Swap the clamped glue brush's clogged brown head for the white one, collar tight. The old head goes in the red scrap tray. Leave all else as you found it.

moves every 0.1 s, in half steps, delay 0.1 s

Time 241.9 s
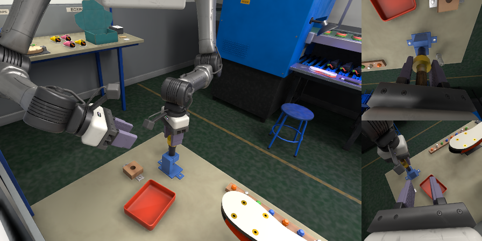C534 R472588354576556532539500408036e377564394 L499618389500600500450500587038e531577464

L500496500500502500510
L500496500501502501508
hold
hold
L499500501500508500500
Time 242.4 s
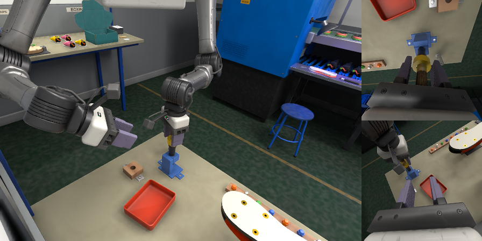C534 R472588354576556532539500408036e377564394 L499618389500600500450500587048e532577464

L499500501500546500500e532490486
L500500500500588500500
L504500498500610500500
L503502500500614500500e558470467
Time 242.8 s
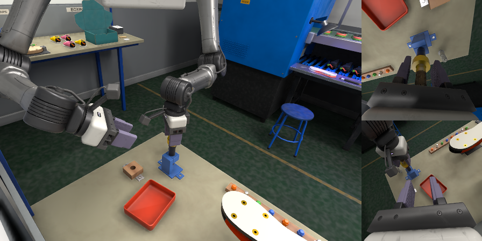C534 R472588354576556532539500408036e377564394 L499617389500600500489500599046e540574460

L500502500500616500500
L503500500500616500500
L500500500500616500500
L499500501500616500500e544462462
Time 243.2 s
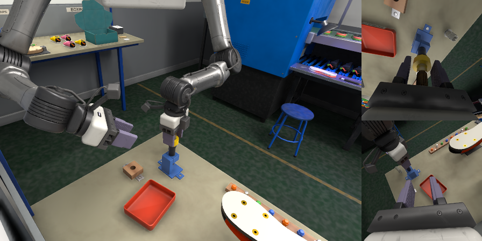C534 R472588354576556532539500408036e377564394 L499618389500600500565500576046e550567453

L500500500501616501500
L501498499501614501500
L500500500500614500500
L500500500500616500500
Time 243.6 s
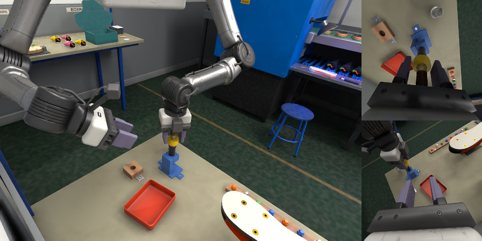C534 R472588354576556532539500408036e377564394 L499618390500600500600500504046e557559446

L500500500500616500500e523458461
L501500499500616500500
L500500500500616500500
L500500500500616500500
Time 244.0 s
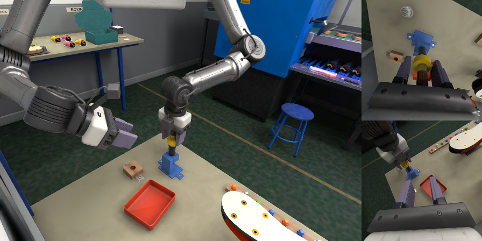C534 R472588353576556532539500408036e377564394 L499618390500600499570500429046e561551438

L497500500500616500500
L499500499500616500500
L500500500500614500500e506456462
L500500500500616500500
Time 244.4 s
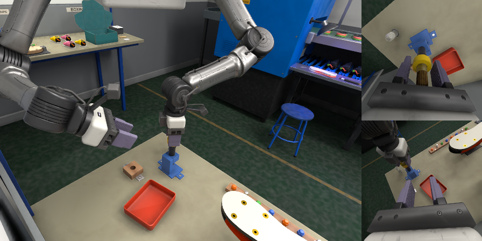C534 R472588354576556532539500408036e377564394 L499618390500600500496499400046e563543431

L500498500500616500500
L500500500501616499500
L500500500501616499500
L500500500500616500500
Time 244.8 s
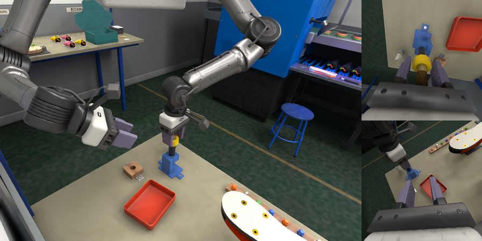C534 R472588354576556532539500408036e377564394 L499618390500600500424500435046e563535425

L500500500500614500500
L500500500500614500500
L499500499500616500500
L500500500501608501500e486462471
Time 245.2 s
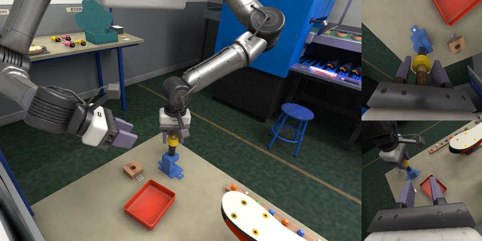C534 R472588354576556532539500408036e377564394 L499618390500600500401500511046e561528419

L500500500500570500500
L500498500500528500500
hold
L500500500
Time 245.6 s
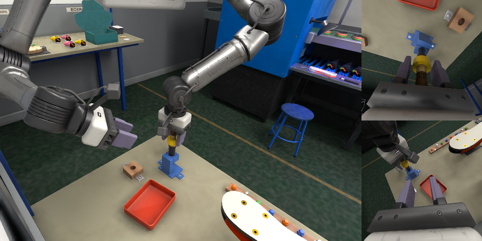C534 R472588354576556532539500408036e377564394 L499618390500600500414500551046e560524416

L500500500500500500487
hold
hold
hold
hold
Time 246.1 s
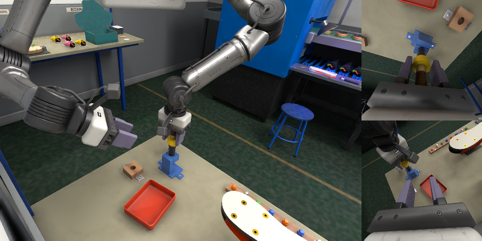C534 R472588354576556532539500408036e377564394 L499618390500600500414500551039e560524416

hold
L500500500500492500493
L500500500500454500504
L499500501500412500500
L499500501500390500500
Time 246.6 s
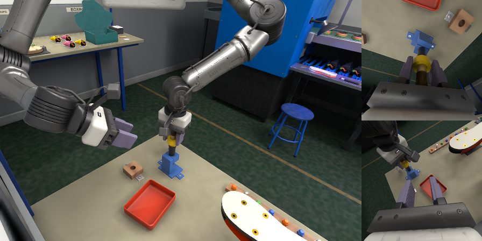C534 R472588354576556532539500408036e377564394 L499618390500600500405500532038e561527419

L499500501500386500500
L499500501500384500500
L499500501500384500500
L497500500500384500500e504534528
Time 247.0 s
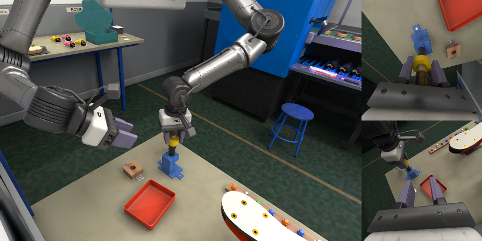C534 R472588354576556532539500408036e377564394 L499618390500600500412500453038e563535425

L497498500500386500500
L497498500500386500500
L497498500499384501500
L497498500499384501500
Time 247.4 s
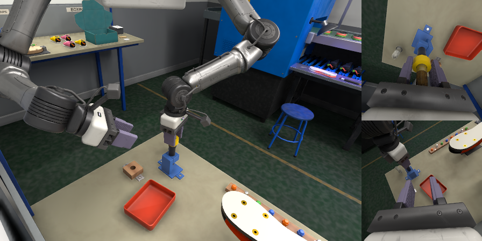C534 R472588354576556532539500408036e377564394 L499618390501600500473500404038e563543431

L497498500499384501500e495536531
L497498500499384501500
L497498500500386500500
L499498499500386500500
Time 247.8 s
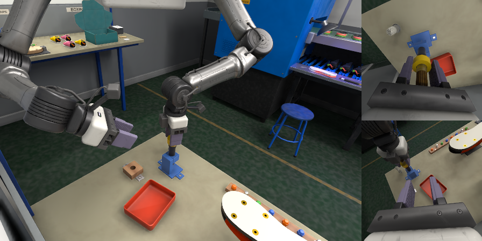C534 R472588354576556532539500408036e377564394 L499618390500600500553500415038e561551438

L499498499499384501500
L499498499499384501500e483538533
L499498499500384500500
L499498499500386500500
